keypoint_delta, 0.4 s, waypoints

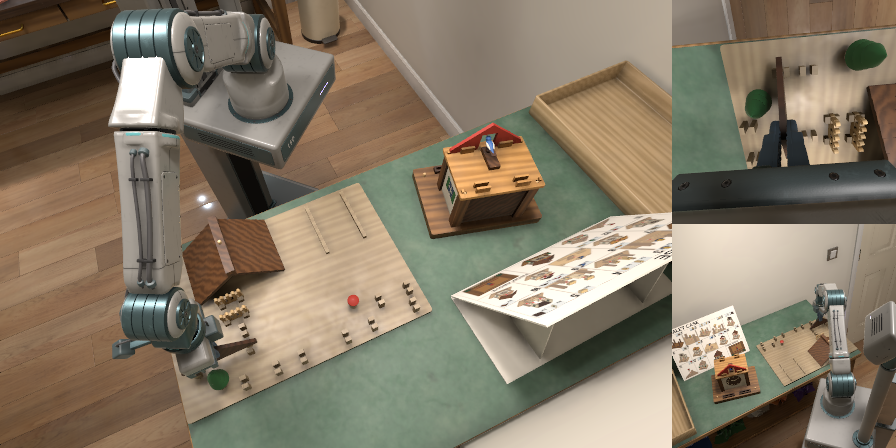R -270 745 165, 0 100 0, -41 0 91, 6. Base. Camera 841, -5 87 49, 100 6 0

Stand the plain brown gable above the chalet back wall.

R540460520497500505503500495 B500500501
